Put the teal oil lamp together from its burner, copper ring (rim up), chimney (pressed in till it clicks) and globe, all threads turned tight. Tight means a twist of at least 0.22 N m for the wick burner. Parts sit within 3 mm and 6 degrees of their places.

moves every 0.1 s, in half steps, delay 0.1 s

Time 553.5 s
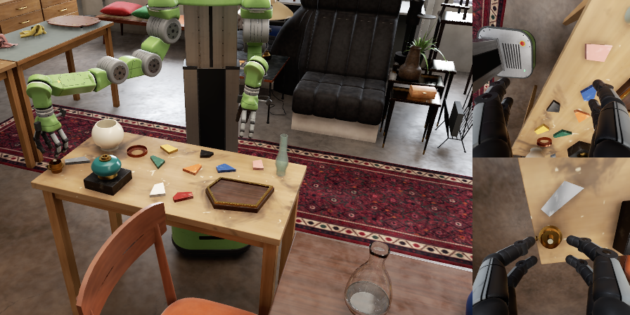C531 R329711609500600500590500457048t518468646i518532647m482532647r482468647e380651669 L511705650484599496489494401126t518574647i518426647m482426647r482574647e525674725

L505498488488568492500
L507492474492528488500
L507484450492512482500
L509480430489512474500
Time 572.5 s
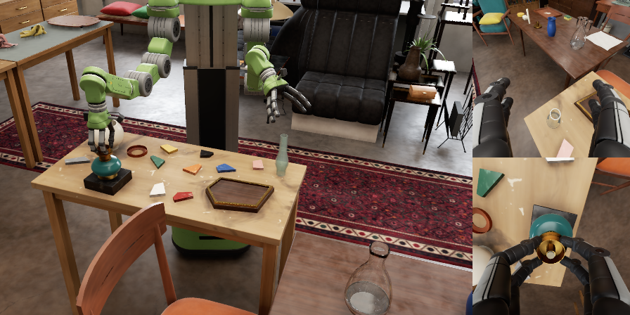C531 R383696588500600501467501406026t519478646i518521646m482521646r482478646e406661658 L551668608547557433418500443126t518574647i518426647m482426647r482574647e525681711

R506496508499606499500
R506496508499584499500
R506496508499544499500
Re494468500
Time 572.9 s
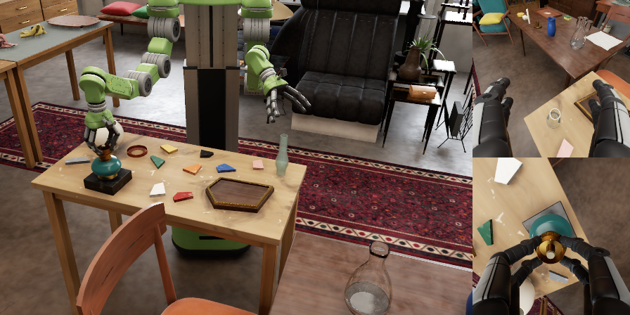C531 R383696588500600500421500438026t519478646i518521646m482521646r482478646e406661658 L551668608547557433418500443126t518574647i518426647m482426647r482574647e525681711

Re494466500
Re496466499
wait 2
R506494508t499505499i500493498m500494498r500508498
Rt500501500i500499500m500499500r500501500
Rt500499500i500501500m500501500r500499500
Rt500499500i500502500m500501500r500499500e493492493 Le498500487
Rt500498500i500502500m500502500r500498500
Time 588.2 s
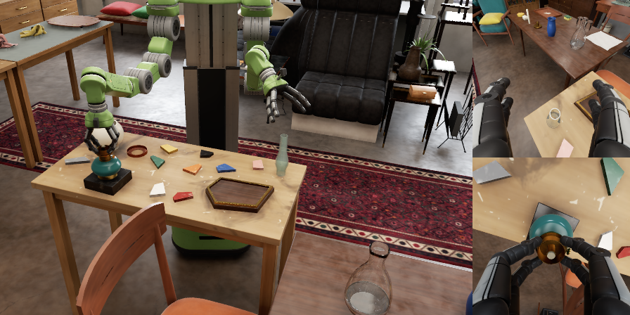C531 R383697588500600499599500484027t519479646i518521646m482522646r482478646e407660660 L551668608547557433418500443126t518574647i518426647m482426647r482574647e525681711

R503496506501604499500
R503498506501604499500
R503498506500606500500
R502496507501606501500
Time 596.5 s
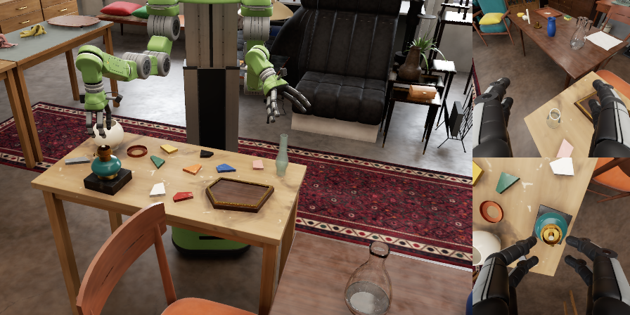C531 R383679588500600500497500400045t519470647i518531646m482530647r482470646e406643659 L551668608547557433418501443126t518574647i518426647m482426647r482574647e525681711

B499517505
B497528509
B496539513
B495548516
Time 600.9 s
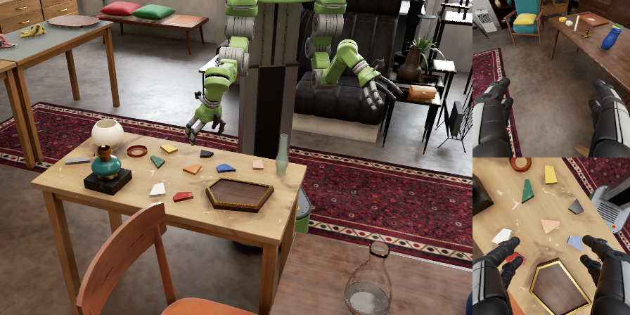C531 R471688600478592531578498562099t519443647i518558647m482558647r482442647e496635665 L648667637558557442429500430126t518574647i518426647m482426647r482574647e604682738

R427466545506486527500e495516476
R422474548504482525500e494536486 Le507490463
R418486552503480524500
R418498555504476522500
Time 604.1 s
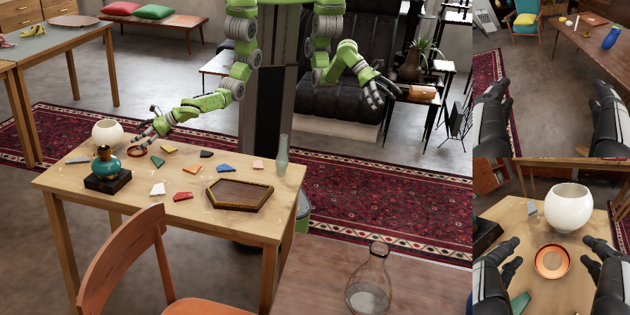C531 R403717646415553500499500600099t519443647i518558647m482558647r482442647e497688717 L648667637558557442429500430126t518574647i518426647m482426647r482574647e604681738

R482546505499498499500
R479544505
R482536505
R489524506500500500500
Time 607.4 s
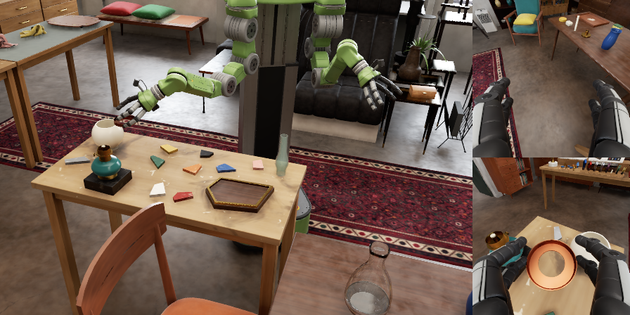C531 R392684624418553481477499597076t519454646i518546647m482548646r482452646e484675700 L648667637558557442429500430126t518574647i518426647m482426647r482574647e604681738

R474500401499484499500
R474498401499484501500m500489500r500511500
R475494405499484501500
R480494420497484500500m500488500r500512500
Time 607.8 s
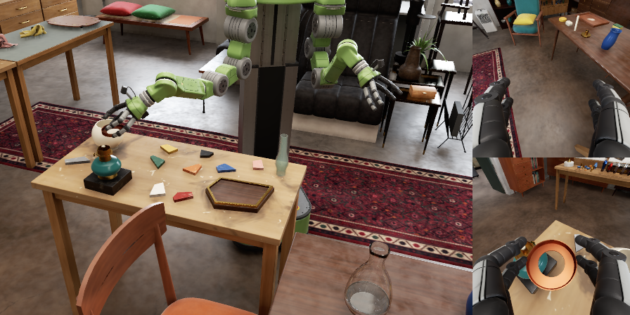C531 R385683601420553472467499594076t519454646i518546647m482548646r482452646e476667686 L648667637558557442429500430126t518574647i518426647m482426647r482574647e604681738

R485498436497486500500m500488501
R492514461
R498526485499496499500m500487501r500513501
R501526501
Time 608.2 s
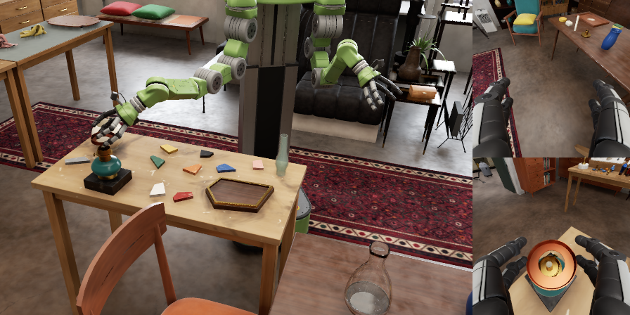C531 R382684588423553466460500592076t519454646i518546647m482548647r482452646e472663679 L648667637558557442429500430126t518574647i518426647m482426647r482574647e604681738

R502512507r500514500
Rm500486499
hold
Rm500485499r500514500
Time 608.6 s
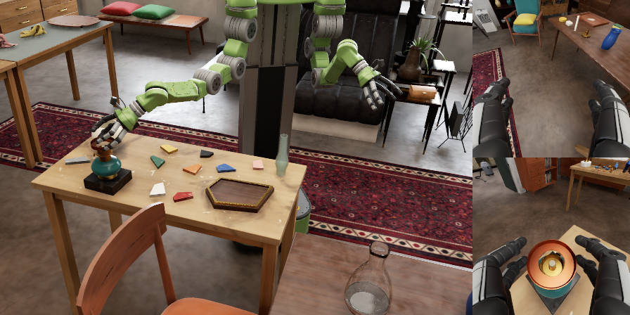C531 R382686587423554465459500591076t519454646i518546647m482548647r482452647e472663679 L648667637558557442429500430126t518574647i518426647m482426647r482574647e604681738

Rr500515499
hold
Rm500484498r500516499
hold
R503500508
hold
R502500507m500483498r500517498
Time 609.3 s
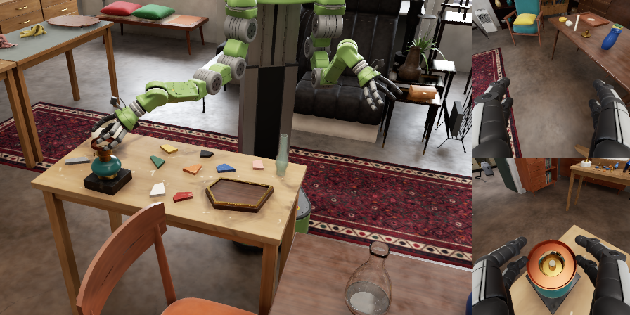C531 R382686587423554465459500591076t519454646i518546647m482548646r482452647e472663680 L648667637558557442429500430126t518574647i518426647m482426647r482574647e604681738

R502500507
hold
Rm500482499r500518498
R502502510
R499504510
R499510510m500481499
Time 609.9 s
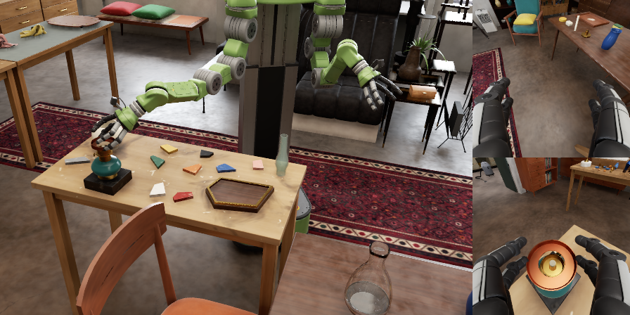C531 R382687587423554465459500591076t519454646i518546647m482548646r482452646e472663679 L648667637558557442429500430126t518574647i518426647m482426647r482574647e604681738

R500516508r500519499
R502520510m500480499
R503518508
R503512508
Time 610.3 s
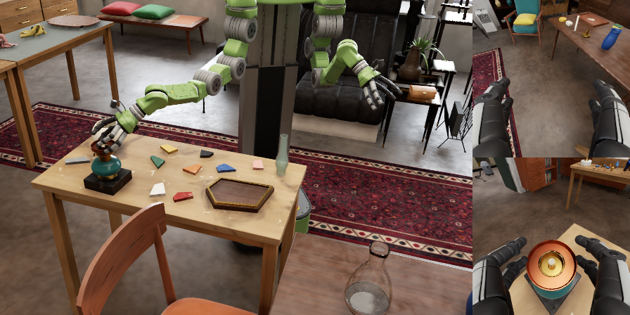C531 R382690587423554465459500591076t519454646i518546647m482548646r482452646e472664680 L648667637558557442429500430126t518574647i518426647m482426647r482574647e604681738

Rm500479499r500520499
hold
Rr500521499
Rm500479499
R500506508
R500514508m500478499r500522499
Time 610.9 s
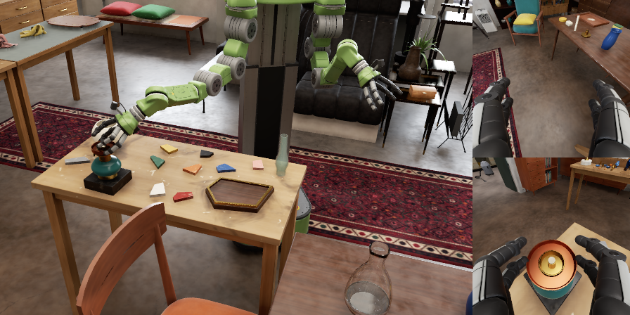C531 R382691587423554465459500591076t519454646i518546647m482548647r482452646e472665680 L648667637558557442429500430126t518574647i518426647m482426647r482574647e604681738

R503518508
R503514508
R503508508m500477498
Rr500523498
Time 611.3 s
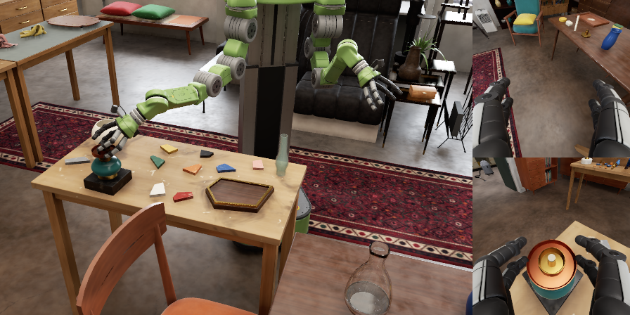C531 R382694587423553465459500591076t519454646i518546647m482548647r482452647e472666680 L648667637558557442429500430126t518574647i518426647m482426647r482574647e604681738

hold
R502502510500500500500m500476498
Rt500497500i500503499m500479498r500521498
Rt500492500i500508499m500485500r500515500
R502500507t500491500i500509500m500488501r500511501
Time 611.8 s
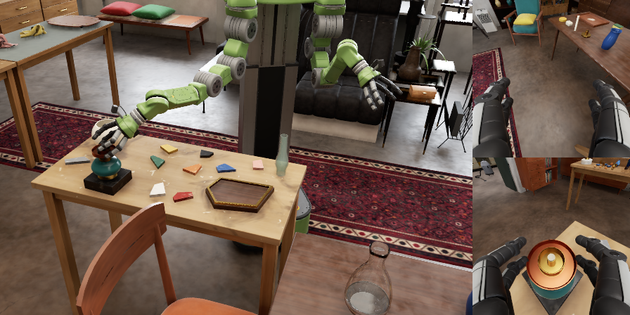C531 R382694587423553465459500591079t519452646i518548647m482548647r482452647e472666680 L648667637558557442429500430126t518574647i518426647m482426647r482574647e604681738

Ri500507500m500490501r500510501
Rm500491501r500509501
R502500510m500492500r500507500
Rm500493500r500506500
Rm500495500r500504500
Rm500497500r500503500
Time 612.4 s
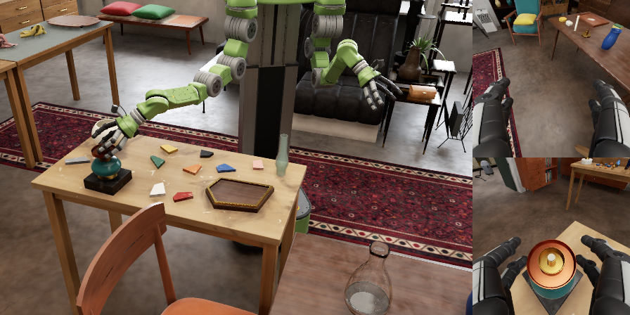C531 R382694588423553465459500591095t519445646i518556647m482549648r482451647e472666680 L648667637558557442429500430126t518574647i518426647m482426647r482574647e604681738

Rm500498500r500502500
Rm500499500r500501500
R508490510m500501500r500499500
R513478512m500502500r500498500
R520458513m500503500r500497500
R528444517499498501500m500505499r500495499
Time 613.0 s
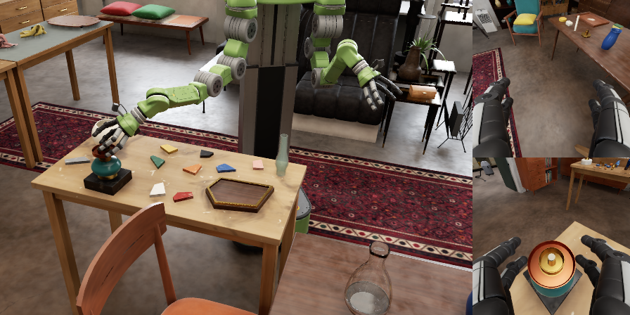C531 R384691588423553465459500591095t519445646i518556647m482550648r482449647e474666681 L648667637558557442429501430126t518574647i518426647m482426647r482574647e604681738

R535426515497494503500m500505499
R540418509499490504500m500504499r500497499
R550418505497488506500r500498500
R563426505496486507500
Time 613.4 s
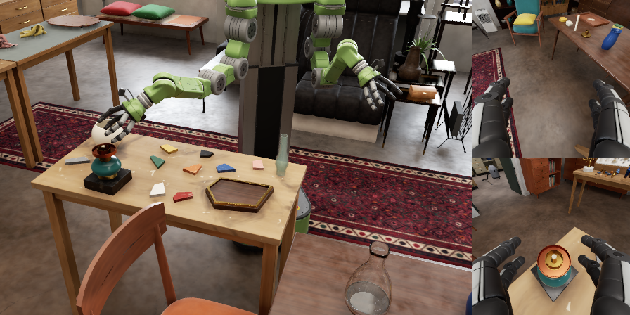C531 R391674589424551460453500589095t519445646i518556647m482555647r482445646e478664684 L648667637558557442429500430126t518574647i518426647m482426647r482574647e604681738

R580446507496484507500
R595470511496484507500
R604488513495484506500
R608496514495484506500
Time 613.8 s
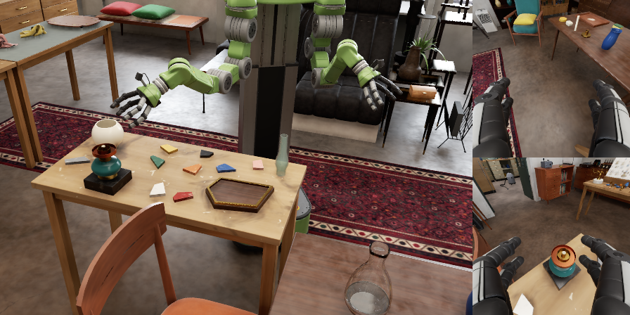C531 R409664589426545449443500582095t519444646i518556647m482556646r482444647e487669691 L648667637558557442429501430126t518574647i518426647m482426647r482574647e604681738

R608500514495484506500e547516510
R608502514495486506500
R610504516495486506500
R610504516495484506500
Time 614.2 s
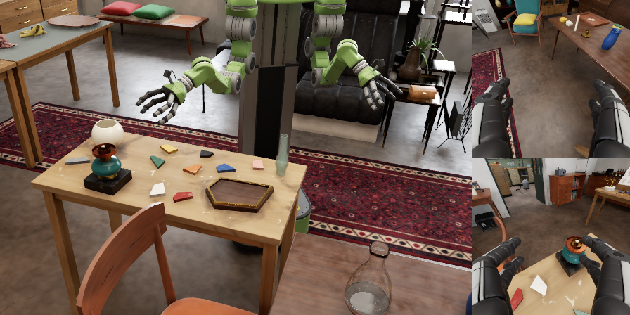C531 R433662591431539440434500576095t519444646i518556647m482556646r482444647e497674702 L648667637558557442429501430126t518574647i518426647m482426647r482574647e604681739

R608502517495484506500
R610502518495484506500
R610504521493484505500
R609506523493484505500
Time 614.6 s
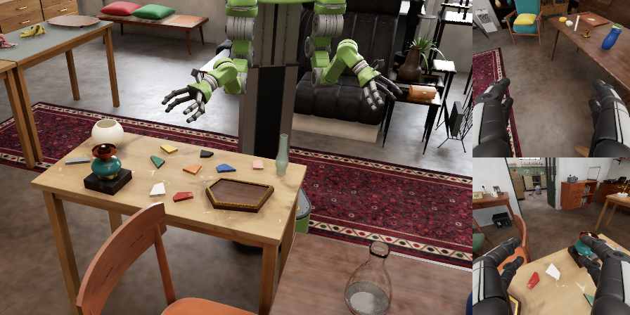C531 R453662593436534432427500568095t519444646i518556647m482556646r482444647e503677709 L648667637558557442429501430126t518574647i518426647m482426647r482574647e604681739

R608506527495484506500
R608506530495484506500
R608508533493484505500
R609508534493482505500
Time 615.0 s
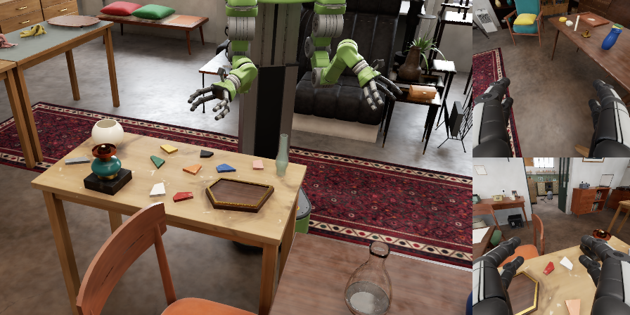C531 R479661599444528422419500559095t519444646i518556647m482556646r482444647e507681722 L648667637558557442429500430126t518574647i518426647m482426647r482574647e604681738

R607508537493482505500
R605510539493484505500
R607512543492484503500
R606512544492482503500
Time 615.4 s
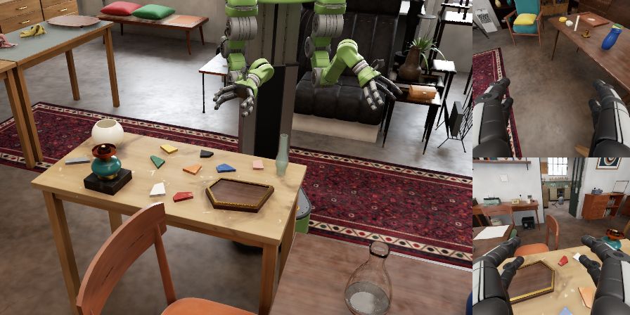C531 R501662606453522415413500549095t519444646i518556647m482556646r482444647e506683731 L648667637558557442429500430126t518574647i518426647m482426647r482574647e604681738

R604518546493482505500
R603526547493482505500
R600538547492482503500
R597550545489480503500
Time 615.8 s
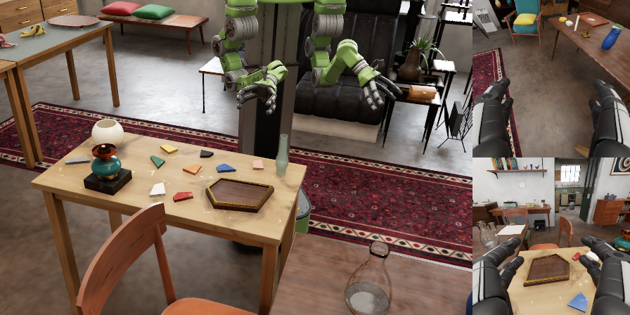C531 R522665614463516408407500537095t519444646i518556647m482556646r482444647e501685735 L648667637558557442429500430126t518574647i518426647m482426647r482574647e604681738

R589566542490478505500
R580580540490478505500
R568592535490480502500
R554600530490480502500
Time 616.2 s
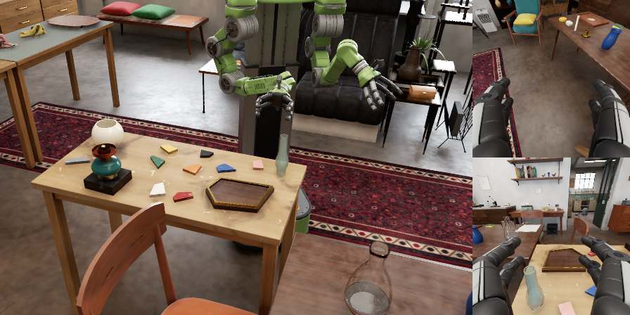C531 R540678622477508403403500523095t519444646i518556647m482556646r482444647e496689738 L648667637558557442429500430126t518574647i518426647m482426647r482574647e604681738

R539604525492482503500
R529606521492482503500
R521586516493486502500
R513566512497490500500
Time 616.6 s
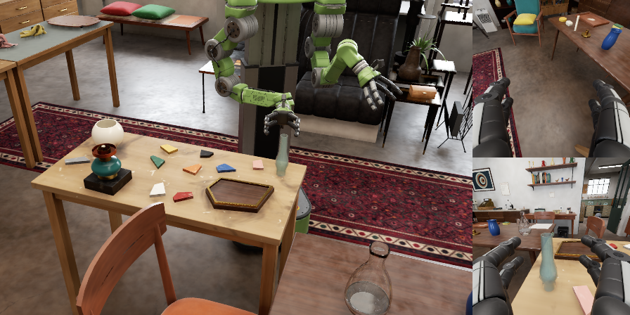C531 R547697625488502401401500512095t519444646i518556647m482556646r482444647e493693740 L648667637558557442429500430126t518574647i518426647m482426647r482574647e604681738

R508538510499494501500
R505516507
hold
R503502506500500500500
